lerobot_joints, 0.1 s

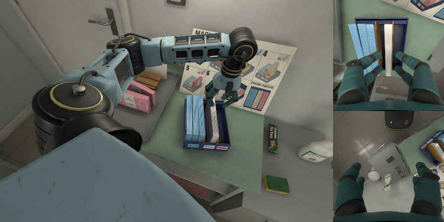R joints 133 41 -109 99 -58 96 144, 440 -165 406, 0 0 -100, 0 100 0, 112, tips 19 -66 131, 19 66 131, -19 66 131, -19 -66 131. L joints 63 50 -62 101 -106 99 1, 482 234 177, -1 0 -100, 72 -70 -1, 28, tips 19 22 131, 19 -22 131, -19 -22 131, -19 22 131. Torso joints 769. Base. Head 51 54. Camera 99 57 639, 36 45 -81, 78 -62 0
{"right_j1.pos": 132.5, "right_j2.pos": 41.2, "right_j3.pos": -108.8, "right_j4.pos": 99.2, "right_j5.pos": -57.8, "right_j6.pos": 95.6, "right_j7.pos": 144.3, "right_grip.pos": 100, "right_thumb_x.pos": 18.6, "right_thumb_y.pos": -65.9, "right_thumb_z.pos": 131.1, "right_index_x.pos": 18.6, "right_index_y.pos": 65.7, "right_index_z.pos": 131.2, "right_middle_x.pos": -18.6, "right_middle_y.pos": 65.7, "right_middle_z.pos": 131.2, "right_ring_x.pos": -18.6, "right_ring_y.pos": -65.7, "right_ring_z.pos": 131.2, "left_j1.pos": 62.6, "left_j2.pos": 49.7, "left_j3.pos": -62.3, "left_j4.pos": 100.5, "left_j5.pos": -105.7, "left_j6.pos": 99.4, "left_j7.pos": 1.4, "left_grip.pos": 25, "left_thumb_x.pos": 18.6, "left_thumb_y.pos": 22.2, "left_thumb_z.pos": 130.7, "left_index_x.pos": 18.6, "left_index_y.pos": -21.8, "left_index_z.pos": 130.8, "left_middle_x.pos": -18.6, "left_middle_y.pos": -22.0, "left_middle_z.pos": 130.8, "left_ring_x.pos": -18.6, "left_ring_y.pos": 21.7, "left_ring_z.pos": 130.9, "t1.pos": 769.5, "forward.pos": 0.0, "left.pos": 0.0, "turn_left.pos": 0.0, "pan.pos": 51.4, "tilt.pos": 54.5}

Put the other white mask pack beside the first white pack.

{"right_j1.pos": 132.8, "right_j2.pos": 40.9, "right_j3.pos": -108.7, "right_j4.pos": 99.5, "right_j5.pos": -57.6, "right_j6.pos": 95.6, "right_j7.pos": 144.9, "right_grip.pos": 100, "right_thumb_x.pos": 18.6, "right_thumb_y.pos": -65.8, "right_thumb_z.pos": 131.2, "right_index_x.pos": 18.6, "right_index_y.pos": 65.7, "right_index_z.pos": 131.2, "right_middle_x.pos": -18.6, "right_middle_y.pos": 65.7, "right_middle_z.pos": 131.2, "right_ring_x.pos": -18.6, "right_ring_y.pos": -65.7, "right_ring_z.pos": 131.2, "left_j1.pos": 62.4, "left_j2.pos": 50.3, "left_j3.pos": -62.1, "left_j4.pos": 101.1, "left_j5.pos": -105.5, "left_j6.pos": 99.2, "left_j7.pos": 1.3, "left_grip.pos": 25, "left_thumb_x.pos": 18.6, "left_thumb_y.pos": 21.5, "left_thumb_z.pos": 130.6, "left_index_x.pos": 18.6, "left_index_y.pos": -21.2, "left_index_z.pos": 130.7, "left_middle_x.pos": -18.6, "left_middle_y.pos": -22.0, "left_middle_z.pos": 130.7, "left_ring_x.pos": -18.6, "left_ring_y.pos": 21.8, "left_ring_z.pos": 130.9, "t1.pos": 769.4, "forward.pos": -4.3, "left.pos": 8.7, "turn_left.pos": 0.0, "pan.pos": 51.4, "tilt.pos": 54.5}
